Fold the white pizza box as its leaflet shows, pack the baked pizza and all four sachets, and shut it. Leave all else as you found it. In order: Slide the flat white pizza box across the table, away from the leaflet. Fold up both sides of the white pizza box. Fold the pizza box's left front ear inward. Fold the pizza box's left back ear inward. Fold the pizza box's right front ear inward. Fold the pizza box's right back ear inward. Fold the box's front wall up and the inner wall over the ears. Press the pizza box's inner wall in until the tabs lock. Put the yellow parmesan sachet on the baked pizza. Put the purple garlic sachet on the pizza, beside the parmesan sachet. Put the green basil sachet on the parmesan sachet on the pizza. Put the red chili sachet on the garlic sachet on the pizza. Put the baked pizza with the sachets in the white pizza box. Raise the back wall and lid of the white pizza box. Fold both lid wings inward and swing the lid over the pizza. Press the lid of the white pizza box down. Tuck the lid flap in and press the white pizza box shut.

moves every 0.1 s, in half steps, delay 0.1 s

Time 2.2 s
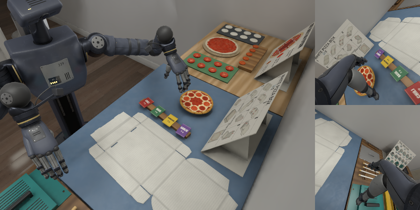C546 R427653341500600500560500420096t515488623i521606624m504606625r487607622l472604602e340639349 L525664447500600500440500580096t515512623i521394624m504394625r487393622l472396602e503666527

hold
R500496500 L500496500
R500486500e500486500 L500484500e500486500
R500470500e500470500 L500470500e499470503
R498458501e500458500 L500458500e500458500
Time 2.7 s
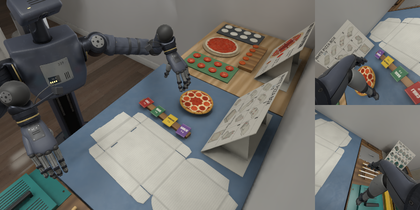C546 R427650341500600500560500420096t515488623i521606624m504606625r487607622l472604602e340638349 L526661447500600500440500580096t515512623i521394624m504394625r487393622l472396602e503665527

R498450501e502454499 L498450501e503456497
R500450500e503454501 L500450500e502456495
R500454500e502456499 L500454500e501458497
R500456500e500456500 L500456500e500456500
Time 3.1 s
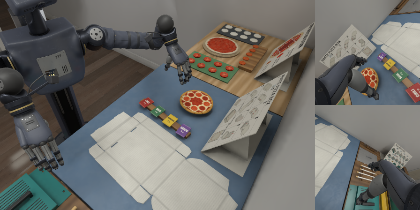C546 R427640341500600500560500420096t515488623i521606624m504606625r487607622l472604602e340628349 L525651447500600500440500580096t515512623i521394624m504394625r487393622l472396602e503656526

R500454500e500456500 L498456501e500456500
R500456500e500456500 L500458500e501456502
R500462500e500462500 L500462500e500460500
R500464500e498464501 L500462500e500462500
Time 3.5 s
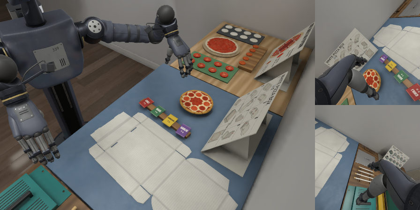C546 R427630341500600500560500420096t515488623i521606624m504606625r487607622l472604602e340618349 L525641447500600500440500580096t515512623i521394624m504394625r487393622l472396602e503646526

R500464500e500464500 L500462500e500464500
R498464501e500464500 L500464500e500464500
R498468501e497466499 L500468500e499466503
R500478500e496470500 L498478501e495468509
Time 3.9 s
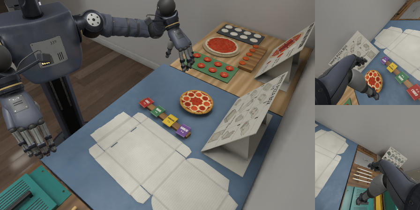C546 R427622341500600500560500420096t515488623i521606624m504606625r487607622l472604602e340610349 L525633447500600500440500580096t515512623i521394624m504394625r487393622l472396602e503638526

R500490500
L500498500
hold
hold
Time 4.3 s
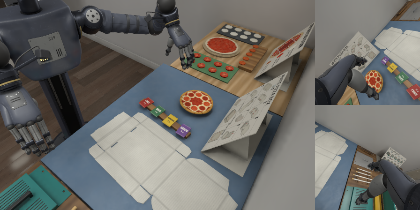C546 R427620341500600500560500420096t515488623i521606624m504606625r487607622l472604602e339607349 L525631447500600500440500580096t515512623i521394624m504394625r487393622l472396602e503634528

hold
hold
Re510524498
Re525546497
Re530552499
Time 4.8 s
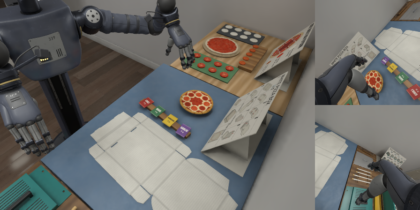C546 R427620341500600500560500420096t515488623i521606624m504606625r487607622l472604602e341608349 L525631447500600500440500580096t515512623i521394624m504394625r487393622l472396602e503634527

Re532550503
Re533548505
Re536548507
Re532534507
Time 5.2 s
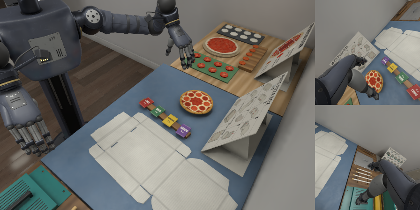C546 R427620341500600500560500420096t515488623i521606624m504606625r487607622l472604602e348619349 L525631447500600500440500580096t515512623i521394624m504394625r487393622l472396602e503634527

hold
hold
hold
hold
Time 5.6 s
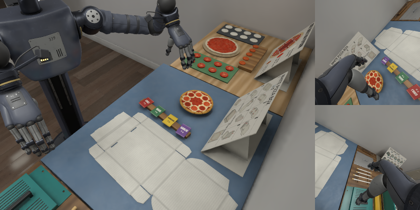C546 R427620341500600500560500420096t515488623i521606624m504606625r487607622l472604602e352624350 L525631447500600500440500580096t515512623i521394624m504394625r487393622l472396602e503634527

B502500507
B506500523
L503502501 B510500541
R507502501 B513501552
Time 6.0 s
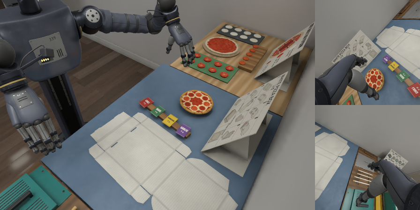C546 R433620342500600500564500423096t515488623i521606624m504606625r487607622l472604602e356624349 L527631453500600500436500577096t515512623i521394624m504394625r487393622l472396602e502634530

R508500503 L504502505 B514501554
B512501546
B508500530
R492498497 L494496496
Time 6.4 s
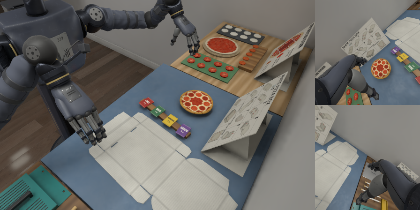C546 R459620350500600500575500434096t515488623i521606624m504606625r487607622l472604602e380624344 L534632473500600500425500566096t515512623i521394624m504394625r487393622l472396602e496634546

R491500495
R494500496
hold
L503502501
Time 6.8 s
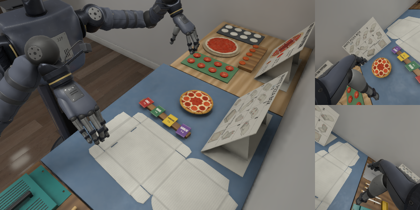C546 R458620349500600500575500434096t515488623i521606624m504606625r487607622l472604602e383624343 L533631473500600500425500566096t515512623i521394624m504394625r487393622l472396602e495634547

hold
hold
hold
R520530486497496495500e481502493 L505524454494506496500
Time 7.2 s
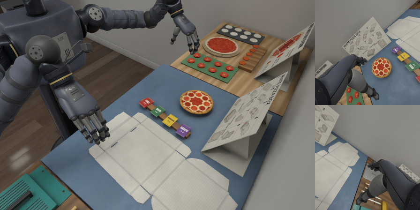C546 R459620349500600500575500434096t515488623i521606624m504606625r487607622l472604602e383624343 L534631473500600500425500566096t515512623i521394624m504394625r487393622l472396602e495634547

R544560475496490491500e475522494 L513548410488512492500
R552572469495488489500e485540500 L518558390487514491500
R553574467495488489500e488544503 L518558390487514491500
R550572470492488488500e497548508 L514558392486514489500
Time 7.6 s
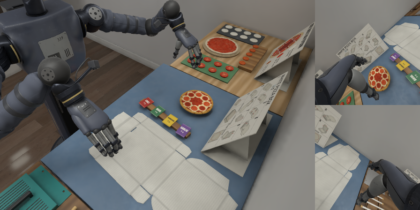C546 R468632344506600497579493440096t515488623i521606624m504606625r487607622l472604602e380628343 L537641454505600492431509572096t515512623i521394624m504394625r487393622l472396602e498641539

R549570473492490488500e499552512 L513556395486514489500
R550570475494490487500 L515558394484514490500
R551570472494488487500 L516558391484516490500
R550572470492488488500 L516560391484514490500
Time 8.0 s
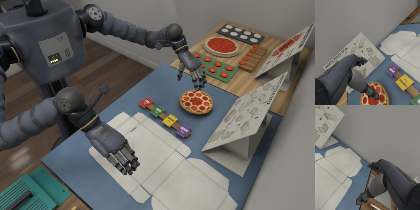C546 R479648338515599493583484447096t515488623i521606624m504606625r487607622l472604602e379638345 L540654431510598481440521577096t515512623i521394624m504394625r487393622l472396602e498652525

R550572470492488488500 L517558393484514490500
R551572472494488487500 L515558394486514489500
R551570472494490487500 L515556394486514489500
R550570470492490488500 L515558394484514490500
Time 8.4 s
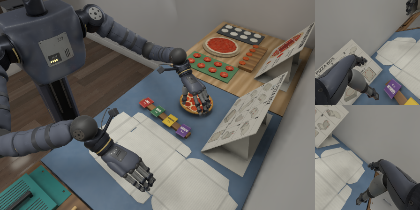C546 R491663331523597491586475456096t515488623i521606624m504606625r487607622l472604602e381646348 L544666407514594470451533581096t515512623i521394624m504394625r487393622l472396602e496661509

R550572470492488488500 L517558393484514490500
R550570470494488487500 L517558393484514490500
R551570472494490487500 L517558395486514489500
R549568473492490488500 L516556398486512489500
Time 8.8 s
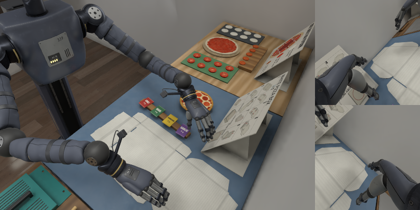C546 R502679325532594489587466464096t515488623i521606624m504606625r487607622l472604602e386651353 L547679383516589458463545581096t515512623i521394624m504394625r487393622l472396602e493664492

R545566474493490490500 L515552405487512491500
R531542481497494493500 L509536439490508493500
R512514492498498496500 L505512478
hold
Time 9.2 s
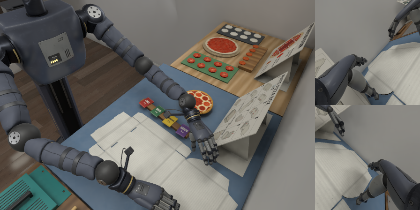C546 R510690320538592488587460471096t515488623i521606624m504606625r487607622l472604602e395651359 L550688366517585451471552580096t515512623i521394624m504394625r487393622l472396602e490660474

hold
hold
hold
L501502497
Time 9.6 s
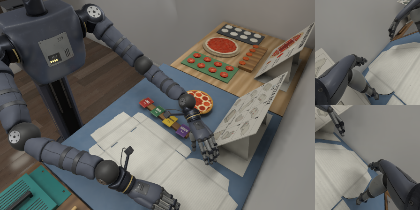C546 R510690320538591487587460471096t515488623i521606624m504606625r487607622l472604602e396651359 L550688366518585450471553580096t515512623i521394624m504394625r487393622l472396602e490660473

R500502500
L500500500
R500500500
hold
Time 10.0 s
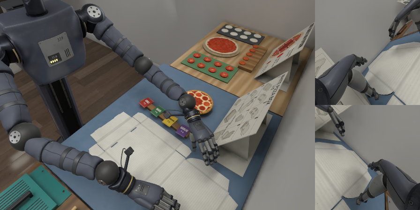C546 R510690320538591487587460471096t515488623i521606624m504606625r487607622l472604602e396651359 L550688366518585450471553580096t515512623i521394624m504394625r487393622l472396602e490659473

hold
R507516497 L503516492
R511530495499500498500 L505532487
R509532496 L504532489
R504522498 L500522496499500498500
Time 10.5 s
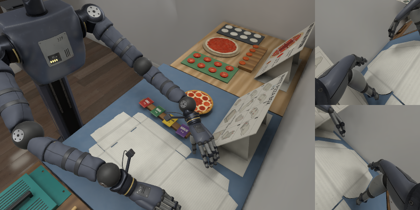C546 R512693319539591487587459471096t515488623i521606624m504606625r487607622l472604602e398651361 L551692364517585450471553580096t515512623i521394624m504394625r487393622l472396602e488659470

R504510518 L482510495
R501502535 L464502494500500500500
R483500539499498503500e462520485 L451502508503498501500
R461502536500496504500 L445504523505498502500
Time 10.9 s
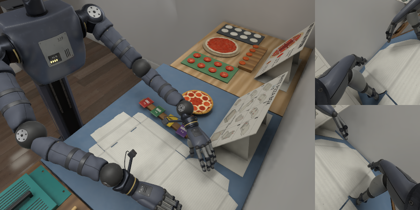C546 R512696323539591487586459471096t515488623i521606624m504606625r487607622l472604602e398654362 L547695363518585450472553580096t515512623i521394624m504394625r487393622l472396602e487661470

R450502534502494504500 L442504531508498503500
R448502535502494504500 L442504531509498505500
R450502534502494504500 L444504532506496504500
R451500532502494504500 L445504534506496504500t501502499
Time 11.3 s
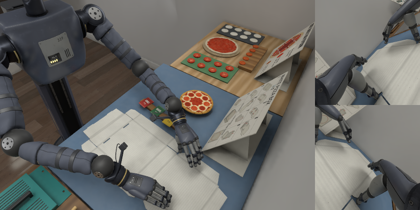C546 R503697331537592488589462474096t515488623i521606624m504606625r487607622l472604602e385659357 L535695369517588455469548582096t514511623i521394624m504394625r487393622l472396602e485670481

R451502532502494504500 L444504532508498503500
R450502534502494504500 L444504532508498503500
R450502534502494504500 L444504532507496506500
R449502533502494504500 L444504532507496506500t501502500
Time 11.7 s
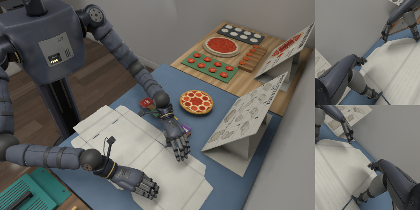C546 R492697338535593491591464478096t515488623i521606624m504606625r487607622l472604602e373663355 L523696377517590460466543584096t515512623i521394624m504394625r487393622l472396602e479678489

R449502533502494504500 L444504532508498503500t502502500
R450502534502494504500 L444504532508498503500
R450502534502494504500 L444504531508498503500
R452502533502494504500 L444504531508498503500
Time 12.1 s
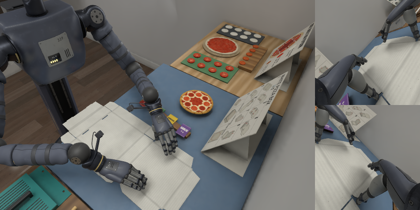C546 R480698345533594493592466481096t515488623i521606624m504606625r487607622l472604602e362665354 L511697384515593466463538585096t515512623i521394624m504394625r487393622l472396602e474683495

R451502532502494504500 L443506533508496503500
R453498531502494504500t500504501i500496501m500496500r500496500l500497502e456488492 L448502531508496503500t500497501i500504501m500504500r500504500l500503502
R466476516t500511501i500488501m500488500r500488500l500491505 L468478521505500502500t500489501i500512501m500512500r500512500l500509505
R481458502501494502500t500511501i500487501m500488500r500488500 L491458513501504502500t500489501i500513501m500512500r500512500
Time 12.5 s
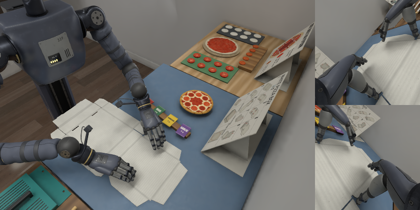C546 R469698353531595495594468485096t515489623i521604625m504605625r488606622l472604603e352664353 L499698391514595471460532586096t515511623i521396625m504395625r487394622l472396603e468687500

R480468500502486504500t500512500i500489500m500488500r500488500l501491504 L493468519503512503500t500488500i500511500m500512500r500512500l501509504
R468490506503480505500t500511500i500489500m500488500r500488500l501490503 L484490527505522502500t499489500i500511500m500512500r500512500l501510503
R460502510503476505500t500503500i500499500m500499500r500494500l500494502 L476502533503526503500t500499500i500500499m500501500r500506500l500506502
R457504511500476504500t501517500i500491500m500495500r500494500l500494501 L473504532504524505500t500488500i500506500m500503500r500506500l500506501
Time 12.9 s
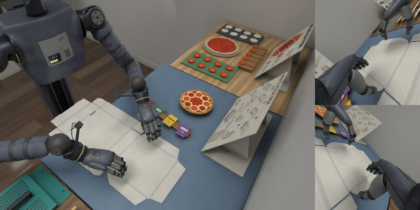C546 R464692354529596498595471494069t515505624i521588626m504589625r488589622l473591608e347657349 L495692396510596473468529590070t515496624i521412626m504411625r488411622l473409608e472685503

R459504510500476504500t500502500i500501500m500499500r500497500 L475504531506524504500t500497500i500503500m500504500r500503500
R459506510503476505500t501515499i500492500m500494500l500498500 L477506531505524502500t500497500m500505500l500502500
R460506510503476505500t499497500i500500499m500497500 L477506531503524503500t500494500i500504500
R459506512503474505500t500508499i500495499m500497499 L475506531504524505500t501479497i500511499m500504499
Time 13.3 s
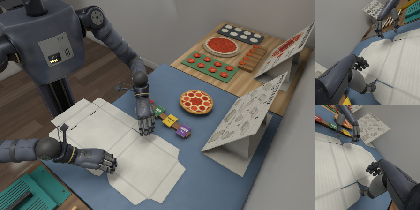C546 R454693356525597504596474511055t516514625i521584626m504585625r488584622l473585609e339651347 L489693403504597475484525596060t515490625i521416625m504416625r488416622l473415609e476682512

R459506512502474508500t499493500i500502500m500499500 L475506531506524504500t500496500i500503500m500502500
R460506510501476506500 L475506531506526504500t500507500i500496500m500501500
R460504510503476505500 L475504531504526505500m500499501
R459504512503476505500 L475504531503524503500m500499500
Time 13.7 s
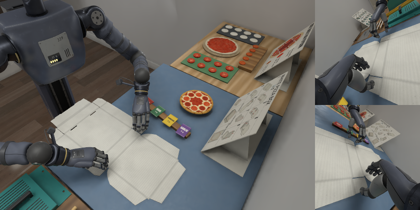C546 R445694359520598509593479529054t515513624i521582625m504583625r488583622l472585609e335648346 L483694410497598479502521598049t515483624i521421625m504418625r488416622l472415609e479678518

R459506510503476505500 L475506531505524502500
R459506512503474505500 L475506531506524504500
R461506511501476506500 L474506530504524505500
R463506511501478506500 L476506529503522503500
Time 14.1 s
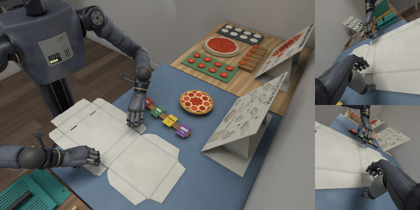C546 R436695362514598513587481546057t514511624i521583626m504583625r488583622l472585609e331646346 L478695417491598483520518596057t515489624i521417625m504417625r488416622l472415609e481675523

R477504506502486504500 L484504518503514503500
hold
hold
hold
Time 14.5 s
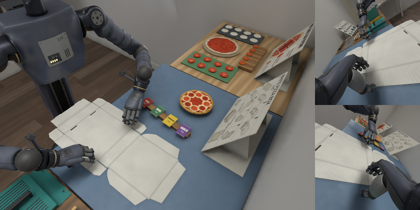C546 R430696363510598515582483555057t514511624i521583626m504583625r488583622l472585609e329646347 L474696421488598486530517594057t515489624i521417625m504417625r488416622l472415609e482674526

hold
hold
R499498503 L499498503
R499498503
hold
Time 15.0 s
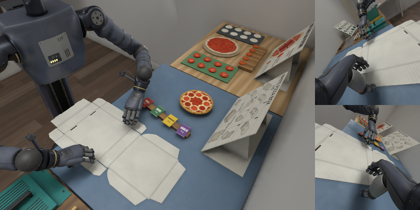C546 R430696363510598515582483555057t514511624i521583626m504583625r488583622l472585609e329646347 L474696421488598486530517594057t515489624i521417625m504417625r488416622l472415609e482674526

hold
B496500500
B485500500
B471500499
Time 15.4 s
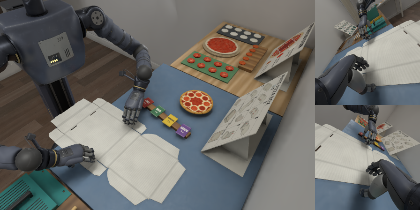C546 R430696364510598516582483555057t514511624i521583626m504583625r488583622l472585609e329645347 L474697422488598487530516594057t515489624i521417625m504417625r488416622l472415609e482674526

B458500497
B449501496
L495496504499500498500 B444501496
B446501498
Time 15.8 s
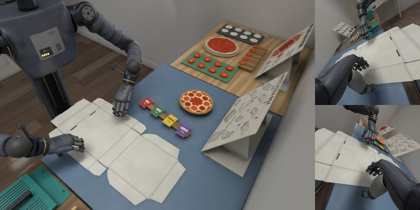C546 R415696377510598515582483555057t514511624i521583626m504583625r488583622l472585609e316646358 L458696435488598486530517594057t515489624i521417625m504417625r488416622l472415609e469674537

B453500500
B463500501
B477500500
hold
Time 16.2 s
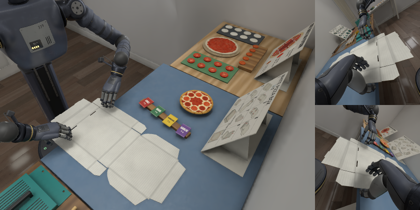C546 R400696390510598515582483555057t514511624i521583626m504583625r488583622l472585609e300645372 L444696448488598486530517594057t515489624i521417625m504417625r488416622l472415609e453673551

hold
hold
hold
hold
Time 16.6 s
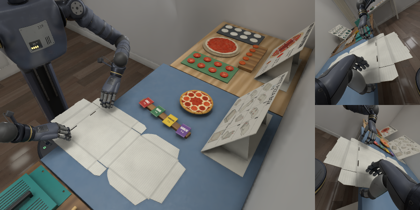C546 R400696389510598515582483554057t514511624i521583626m504583625r488583622l472585609e298646373 L444696447488598487530516594057t515489624i521417625m504417625r488416622l472415609e452673552

hold
hold
hold
hold
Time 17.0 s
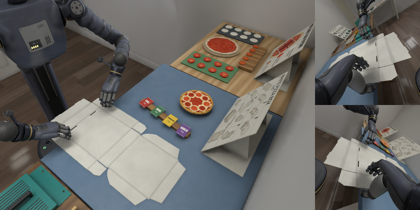C546 R400696390510598515582483555057t514511624i521583626m504583625r488583622l472585609e299646373 L444696448488598486530517594057t515489624i521417625m504417625r488416622l472415609e452673552

hold
R500520500506498495500 L498520501494500505500
R501540497514498491500 L499540498487500510500
R499536498520496486500 L497536499481504516500
